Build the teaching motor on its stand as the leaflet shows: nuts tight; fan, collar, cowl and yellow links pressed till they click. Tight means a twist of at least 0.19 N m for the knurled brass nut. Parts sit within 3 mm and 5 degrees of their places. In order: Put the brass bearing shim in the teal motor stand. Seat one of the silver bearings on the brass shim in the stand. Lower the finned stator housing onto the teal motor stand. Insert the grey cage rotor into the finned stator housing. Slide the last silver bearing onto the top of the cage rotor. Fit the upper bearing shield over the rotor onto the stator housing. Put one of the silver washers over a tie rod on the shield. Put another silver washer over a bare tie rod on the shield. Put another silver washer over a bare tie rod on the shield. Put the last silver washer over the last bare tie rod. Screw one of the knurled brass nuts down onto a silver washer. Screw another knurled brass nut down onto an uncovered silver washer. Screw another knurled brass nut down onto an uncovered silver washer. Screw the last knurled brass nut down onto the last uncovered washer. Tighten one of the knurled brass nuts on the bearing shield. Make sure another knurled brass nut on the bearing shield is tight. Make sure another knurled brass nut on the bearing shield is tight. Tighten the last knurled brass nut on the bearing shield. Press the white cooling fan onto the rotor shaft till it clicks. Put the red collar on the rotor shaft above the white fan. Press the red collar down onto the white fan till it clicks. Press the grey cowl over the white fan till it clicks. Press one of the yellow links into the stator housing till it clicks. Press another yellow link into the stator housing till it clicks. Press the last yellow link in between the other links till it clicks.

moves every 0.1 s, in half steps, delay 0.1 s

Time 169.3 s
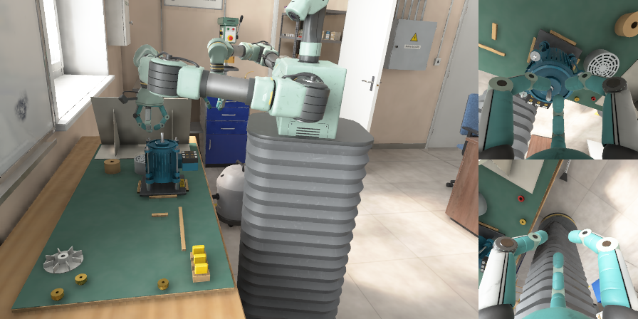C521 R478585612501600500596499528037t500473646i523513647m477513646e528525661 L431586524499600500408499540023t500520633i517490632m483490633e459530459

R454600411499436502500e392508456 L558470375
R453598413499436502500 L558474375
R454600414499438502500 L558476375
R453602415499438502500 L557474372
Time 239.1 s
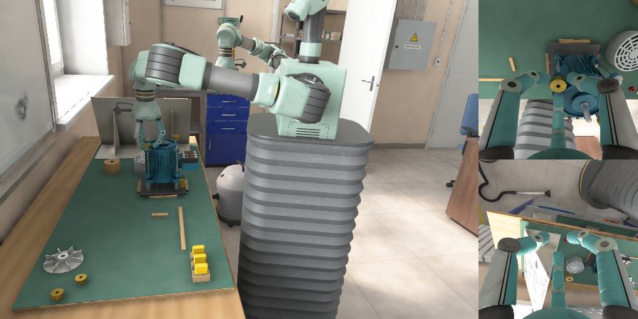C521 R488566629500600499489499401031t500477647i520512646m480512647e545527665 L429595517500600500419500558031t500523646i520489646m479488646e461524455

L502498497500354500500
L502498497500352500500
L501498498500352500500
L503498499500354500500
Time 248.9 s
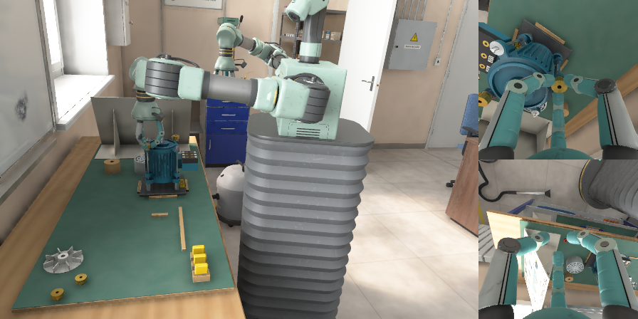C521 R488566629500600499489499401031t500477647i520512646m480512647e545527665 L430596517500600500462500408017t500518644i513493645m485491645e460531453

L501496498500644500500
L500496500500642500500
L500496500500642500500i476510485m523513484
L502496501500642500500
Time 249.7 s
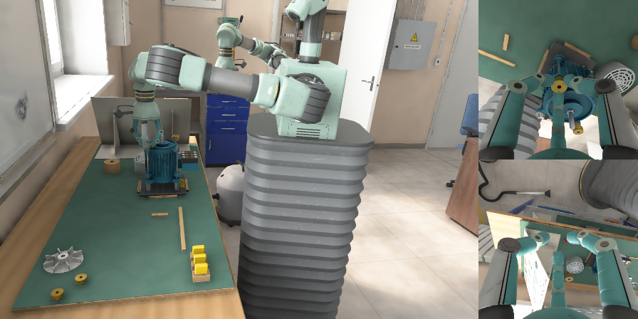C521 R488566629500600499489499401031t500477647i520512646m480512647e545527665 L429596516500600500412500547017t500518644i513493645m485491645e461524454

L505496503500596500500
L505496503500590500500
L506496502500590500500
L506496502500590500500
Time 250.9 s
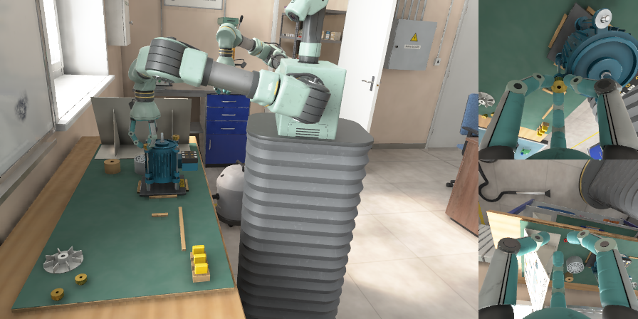C521 R488566629500600499489499401031t500477647i520512646m480512647e545527665 L429596517500600500534501594017t500517644i513492645m484492645e461520456

L507496500500550500500
L507496500501550498500
L508496498501550498500m525512484
L508496498501550498500
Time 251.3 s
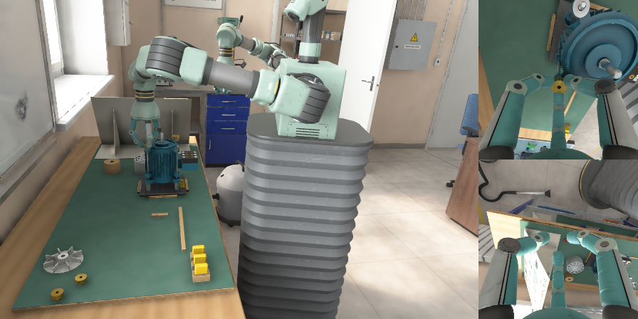C521 R488566629500600499489499401031t500477647i520512646m480512647e545527665 L429596517500600500562500578017t500517644i512492645m484492645e462520456

L508496498500552500500
L507496497500552500500
L507496497500550500500
L507496497500550500500
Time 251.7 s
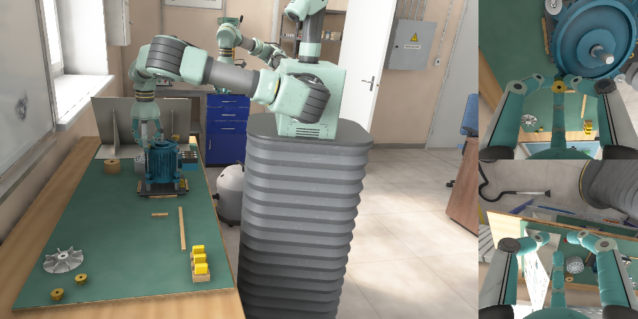C521 R488566629500600499489499401031t500477647i520512646m480512647e545527665 L429596517500600500583500556018t500517644i512491645m484492645e462519456

L507496497500550500500
L507496497500550500500
L507496497500550500500m527510484
L505496496500550500500
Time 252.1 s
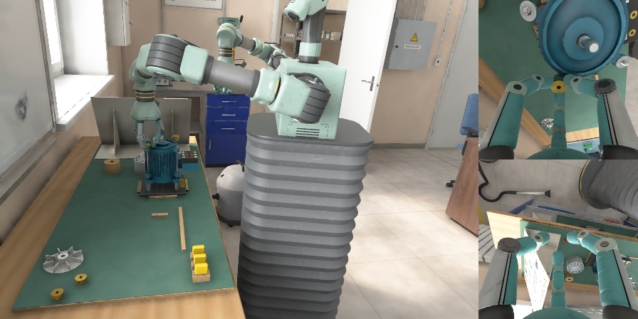C521 R488566629500600499489499401031t500477647i520512646m480512647e545527665 L429596517500600500595500530018t500517644i511489645m483493645e462519456

L505496496500552500500i479515485
L504496498500550500500t500489495i482515487m526506486
L504496498500550500500i483516487m525503487
L504496498500550500500t500488494i482519485m528503485
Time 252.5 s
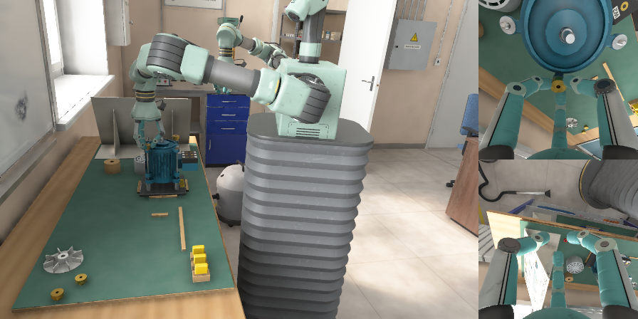C521 R488566629500600499489499401031t500477647i520512646m480512647e545527665 L429596517500600500600500504018t500517644i510488645m483495645e462518456

L504496498500552500500t500486493i481520484m530503483
L504496498500548500500
L504496498500534500500i482521483m530502483
hold
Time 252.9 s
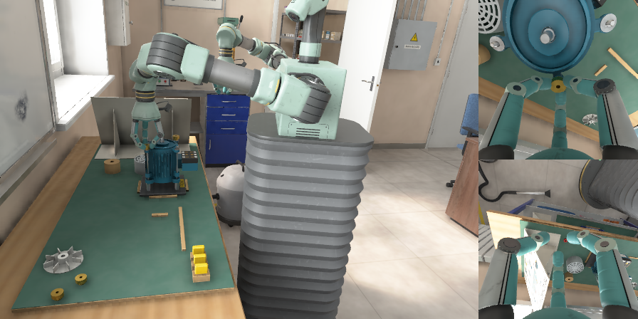C521 R488566629500600499489499401031t500477647i520512646m480512647e545527665 L429596517500600500596500474017t500516644i510487645m483495645e462518456

Li482523483m531500483
L503496499500502500500
Lt499487493i483523484m531500483
hold
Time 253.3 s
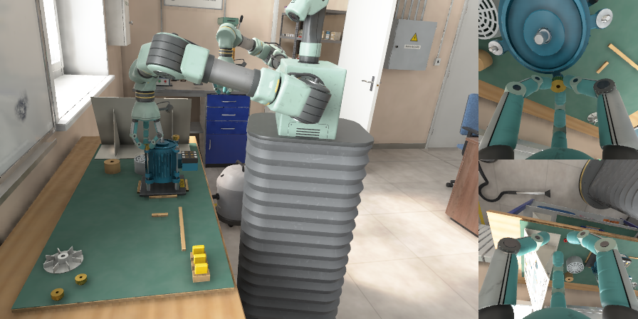C521 R488566629500600499489499401031t500477647i520512646m480512647e545527665 L429596517500600500596500471017t500517644i511488645m484494645e462518457

Lt499490495i484515488m524503487
L504494501t500496499i495506497m508501497
Lt500501500i500499500m499500500
Lt500502500i501499500m498499500
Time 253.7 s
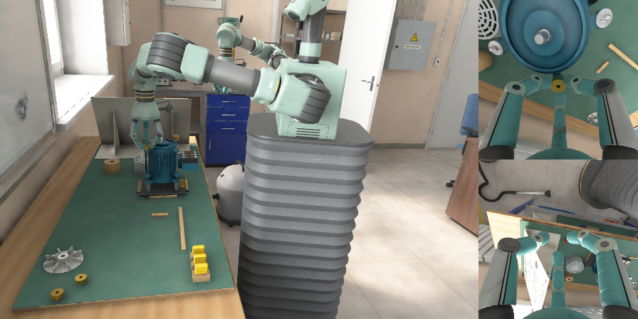C521 R488566629500600499489499401031t500477647i520512646m480512647e545527665 L429596517500600500596500471020t500518645i512487645m482494646e462518457

Li502499500
Lt500501500
L502496497500498500500i501500500m501499499
L502498497500484500500t500499500m502499499
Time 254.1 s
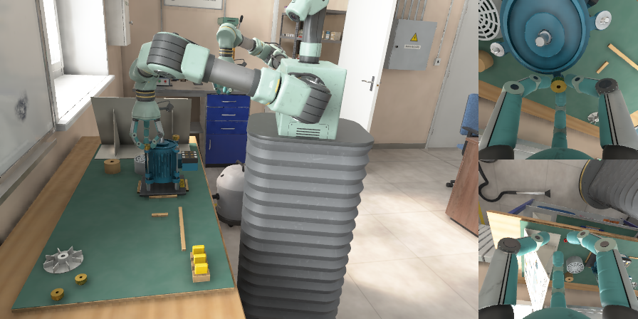C521 R488566629500600499489499401031t500477647i520512646m480512647e545527665 L429595517500600500596500471024t500519644i514487645m480494646e462518457

L502498497500464500500
L502498497500430500500
L502498497500398500500
L502498497500376500500
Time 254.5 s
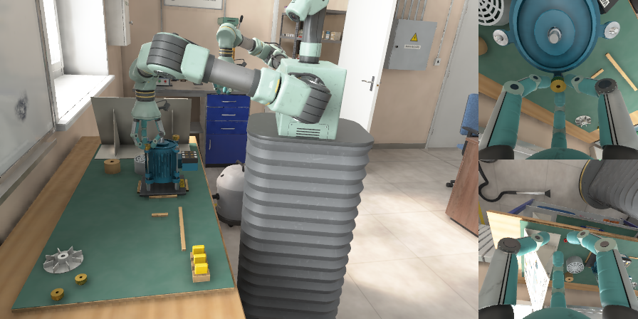C521 R488566629500600499489499401031t500477647i520512646m480512647e545527665 L429595517500600500600500496023t500519645i514487645m481492645e462518457

L504498498500368500500t500499499
L504498498500366500500m500501500
L504498498500364500500
L502498497500364500500
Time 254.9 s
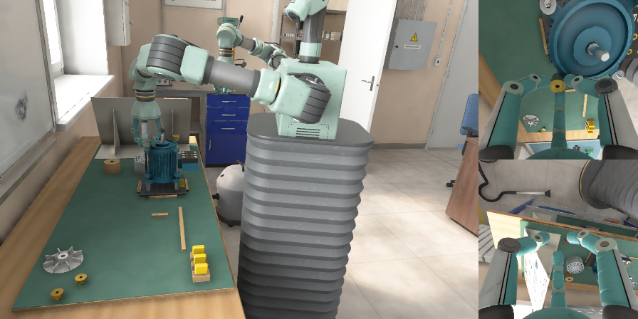C521 R488566629500600499489499401031t500477647i520512646m480512647e545527665 L429595517500600500575500566023t500518644i515487645m481492645e462519456

L502498497502364501500
L502496497502364501500i498500499
L504496498499364502500
L502496497500364500500
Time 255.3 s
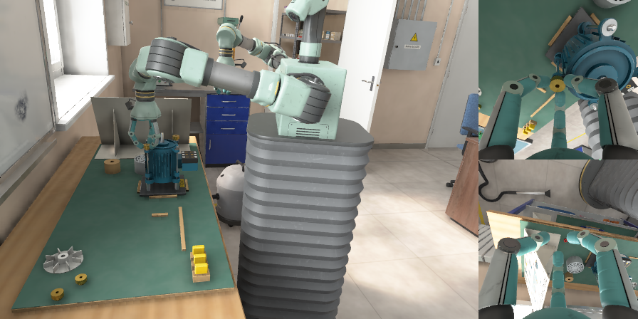C521 R488566629500600499489499401031t500477647i520512646m480512647e545527665 L429595517500600500495500600023t500519644i515486645m481493645e461521455

L504498498500366500500
L502498497500366500500i498501499e496520499
L504498498500370500500t500501502i501505501m503498501
L502498497500392500500t500505503i504503502
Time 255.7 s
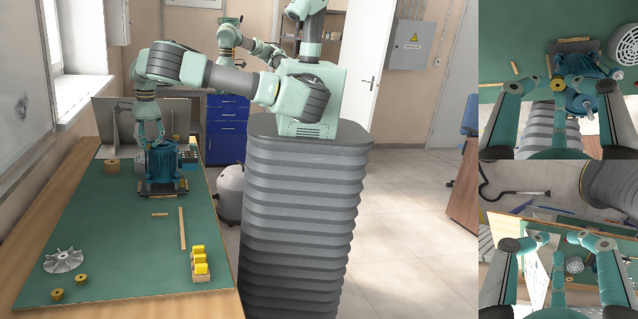C521 R488566629500600499489499401031t500477647i520512646m480512647e545527665 L429595517500600500425500567023t500519645i515487646m482492645e461523455

L504498498500422500500m503499501
L503498499500458500500i502500500m504501501
Lt500496499i495503498m504502499
Lt500491497i489506495m508505495
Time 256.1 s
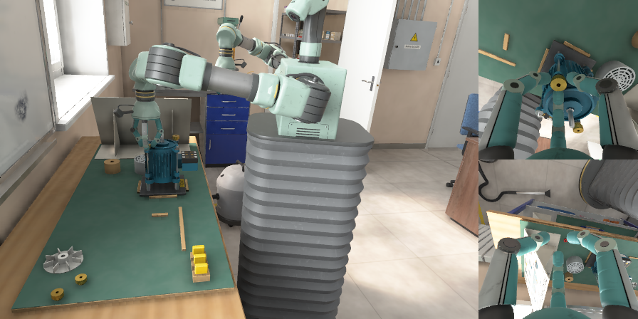C521 R488566629500600499489499401031t500477647i520512646m480512647e545527665 L429595517500600500407500537024t500522647i518490646m485491647e461524455

Lt500488495i485509493m512507492
Li487508493
Lt500490495i485509491m513508492
L501498498t500484492i478514485m521513486
L501498498500502500500t500483491i476515484m522513484
L501498498500516500500t500483491
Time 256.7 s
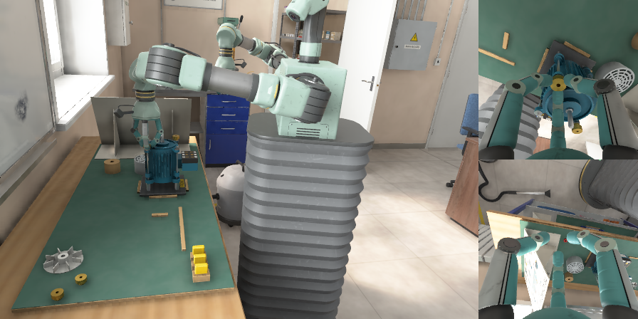C521 R488566629500600499489499401031t500477647i520512646m480512647e545527665 L429596517500600500407501537017t500518645i514491645m487492645e461524455

L501496498500532500500
L501496498502546501500m521513485
L501496498502550501500i478516484
L501496498502552501500
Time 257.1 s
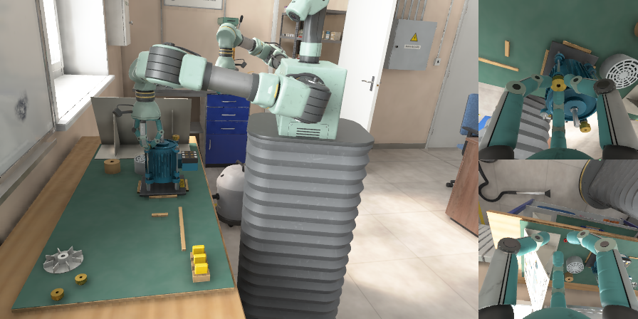C521 R488566629500600499489499401031t500477647i520512646m480512647e545527665 L429596517500600500417500556017t500518645i512488645m485494645e461524455

L503496499500550500500i481518485m525510484
L502496501500542500500i483520486
L503496502500530500500
L503496499500522500500i485522486m527507484
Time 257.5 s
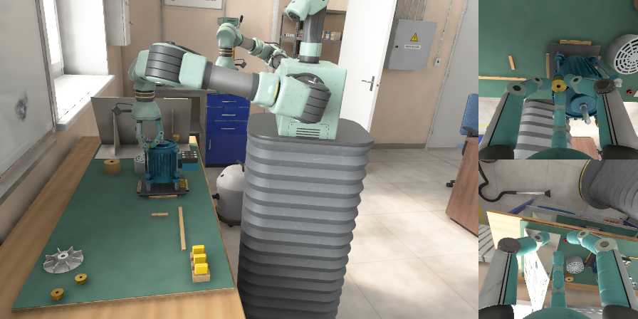C521 R488566629500600499489499401031t500477647i520512646m480512647e545527665 L429596517500600500433500574018t500518645i510486645m485495645e461523455

L503496499500520500500i485524485
L499496497500518500500i484525484m525505486
L498496499502520501500
L498496499502528501500t499483491i484526484m524503486
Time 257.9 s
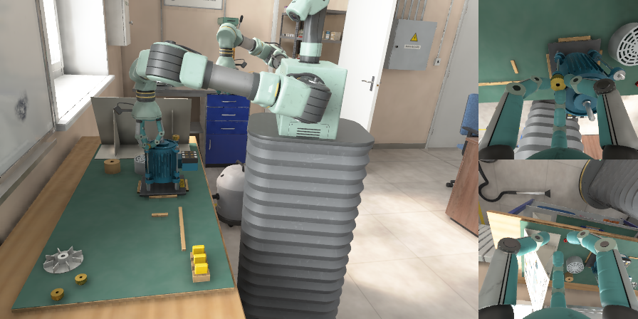C521 R488566629500600499489499401031t500477647i520512646m480512647e545527665 L430596517501600500441501581016t500517645i511486645m487496644e461523455

L498496499502538501500t499483491i485527483m525502486
L498496499500538500500
L498496499499530502500t499483491i486529483m525501486
L501498498500498500500t499483491i487530483m525500487
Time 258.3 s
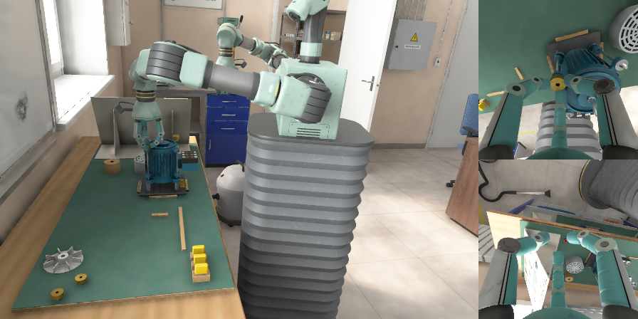C521 R488566629500600499489499401031t500477647i520512646m480512647e545527665 L430596517501600499457501591016t500517645i510486645m487497644e461522456

hold
Lt499483491i487532482m525498487
hold
Lt499482491m524497488
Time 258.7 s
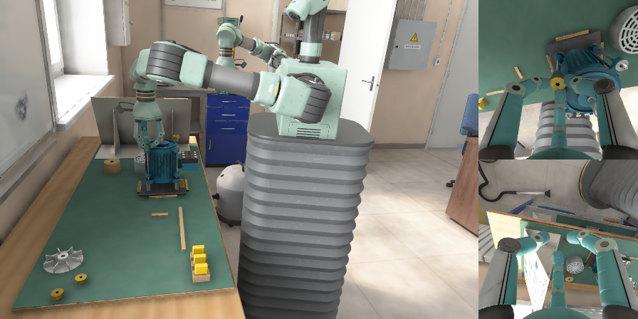C521 R488566629500600499489499401031t500477647i520512646m480512647e545527665 L430596517501600500453501588016t500517645i511486645m488496644e461522455

L501498498500500500500t499482491m524497488
Lt499482491
Lt499482490
Lt499482490m523498488
Lt499483491i485529483m522500489
Lt499492496i493516493m509502495
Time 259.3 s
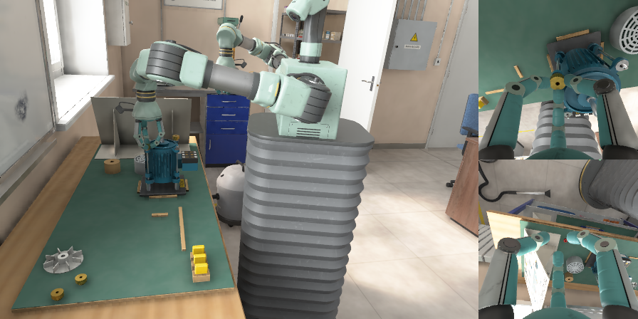C521 R488566629500600499489499401031t500477647i520512646m480512647e545527665 L430596517501600499452501588016t500518645i512487645m489494644e461522456

Lt500501500i499500500m500501500
Lt500502500i501500500m499499500
Lt500503500i502499500m499498500
Lt500502500
Lt500501500i502501500
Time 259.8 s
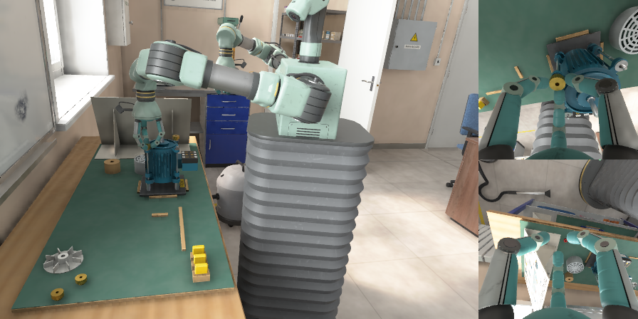C521 R488566629500600499489499401031t500477647i520512646m480512647e545527665 L430596517501600499453501588023t500521645i514484646m486494645e461522456

L503484495502498501500t500499500i501502500
L503460492502496501500m501499500
L498448470502484501500t500503501i506501500m493494501
L497456440500472500500t500505501i507501500m492494501
L494484405500460500500t500505501i506501501m492495501
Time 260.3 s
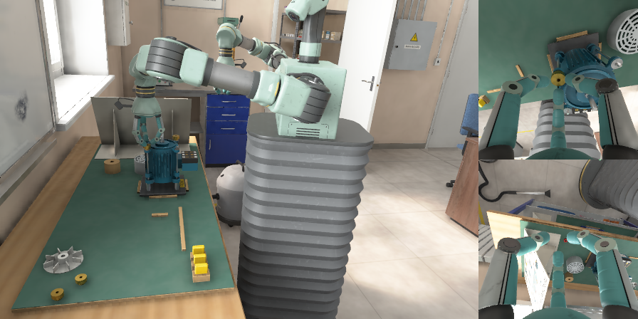C521 R488566629500600499489499401031t500477647i520512646m480512647e545527665 L430591516500600500450500587024t500521645i516485646m485492645e462519454

L491512381500454500500m496498501
L488532367500454500500m498499501
L491544363500454500500t500501500i501500500
L490546365500454500500
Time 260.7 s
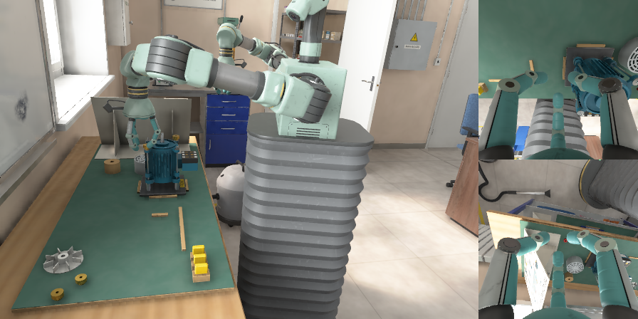C521 R488566629500600499489499401031t500477647i520512646m480512647e545527665 L428591498500600500430500572036t500526646i522486647m478487646e465520439

L491548366500454500500
L490546368500454500500
L491548366500454500500
L491546366500452500500
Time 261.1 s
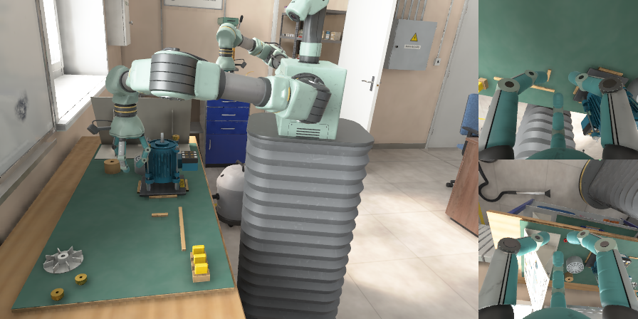C521 R488566629500600499489499401031t500477647i520512646m480512647e545527665 L425601473500600501412500547037t500526646i523486646m477487647e473527420

L491548366498452499500
L491548366497454501500
L491548366499454502500
L491548366499454502500
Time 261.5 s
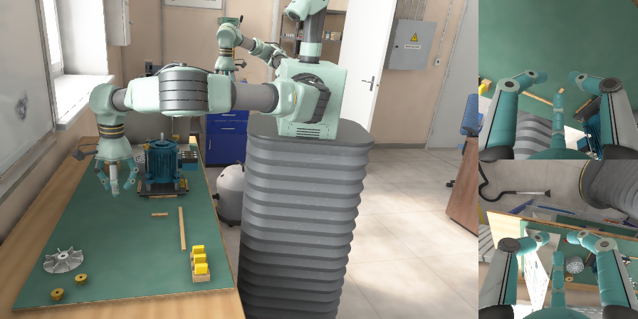C521 R488566629500600499489499401031t500477647i520512646m480512647e545527665 L423609450501600500402501521037t500526646i523486646m477487647e480533409

L488546367500454500500
L490548368500454500500
L490548368500454500500
L492546372499454502500
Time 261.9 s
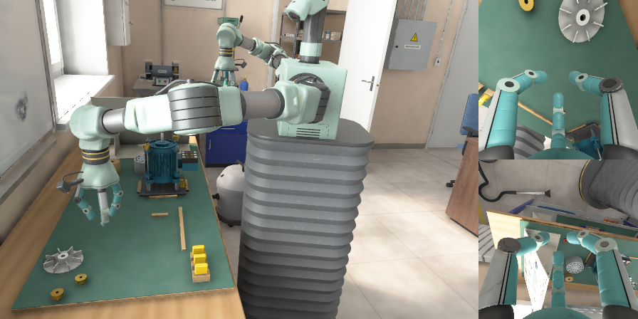C521 R488566629500600499489499401031t500477647i520512646m480512647e545527665 L421617431501600501400501498037t500526646i523486646m477487647e484538404

L492542379499454502500
L494536395499454502500
L495528417499454502500
L498518446497464501500
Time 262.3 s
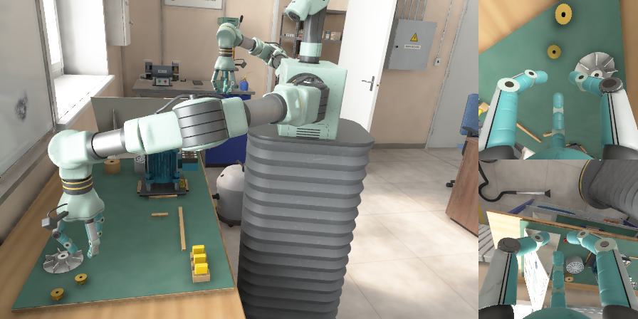C521 R488566629500600500489499401031t500477647i520512646m480512647e545527665 L419625408500600501406500467037t500526646i523486646m477487647e487545401

L499508473499478502500
hold
L502498501500498500500
hold
